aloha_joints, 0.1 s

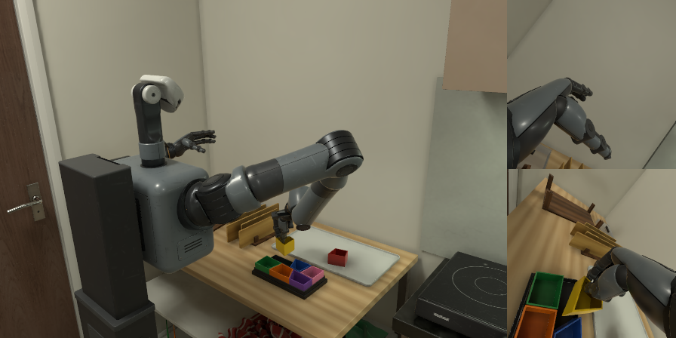R joints 106 68 -135 123 17 -2 73, 480 -71 115, 3 5 -100, 45 89 6, 0, tips 17 41 123, 24 55 124, 6 52 124, -14 43 56. L joints -1 22 35 132 81 -54 42, 521 341 388, 49 -87 -8, -84 -44 -32, 96, tips 17 13 122, 29 -106 123, 6 -107 125, -18 -107 121. Torso joints 659. Base. Camera -517 -899 795, 69 66 -31, 68 -73 -3
[-0.019, 0.385, 0.618, 2.301, 1.407, -0.942, 0.739, 1.00, 0.017, 0.013, 0.122, 0.029, -0.106, 0.123, 0.006, -0.107, 0.125, -0.018, -0.107, 0.121, 1.848, 1.181, -2.362, 2.147, 0.291, -0.036, 1.282, 0.00, 0.017, 0.041, 0.123, 0.024, 0.055, 0.124, 0.006, 0.052, 0.124, -0.014, 0.043, 0.056, 0.659, 0.000, 0.000, 0.000]

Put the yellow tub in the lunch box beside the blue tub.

[-0.018, 0.385, 0.618, 2.299, 1.407, -0.942, 0.738, 1.00, 0.017, 0.013, 0.122, 0.029, -0.106, 0.124, 0.006, -0.107, 0.125, -0.018, -0.107, 0.121, 1.845, 1.145, -2.390, 2.084, 0.262, 0.095, 1.208, 0.00, 0.022, 0.074, 0.105, 0.023, 0.037, 0.115, 0.006, 0.034, 0.114, -0.013, 0.042, 0.056, 0.659, 0.000, 0.000, 0.000]
